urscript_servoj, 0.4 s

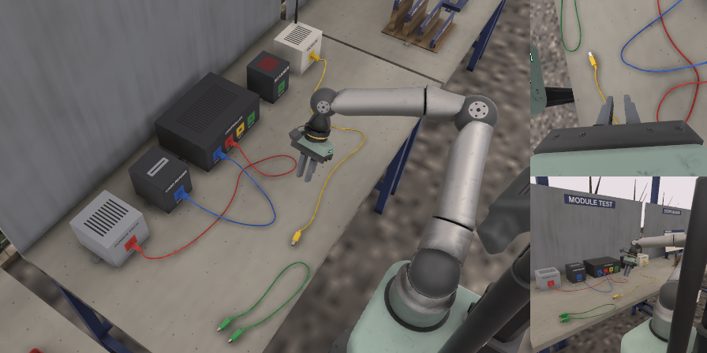R joints 82 61 88 109 -39 73 -61, 455 -121 107, -4 41 -91, 98 -16 -11, 19. Torso joints 449. Camera 73 654 1217, 34 -51 -79, -83 -56 1
servoj([1.4348, 1.0721, 1.5411, 1.9034, -0.6864, 1.2713, -1.0711])
rq_move(212)
set_torso([0.449])

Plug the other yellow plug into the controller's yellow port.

servoj([1.2042, 1.0456, 1.4933, 1.9928, -0.6624, 1.3469, -1.0263])
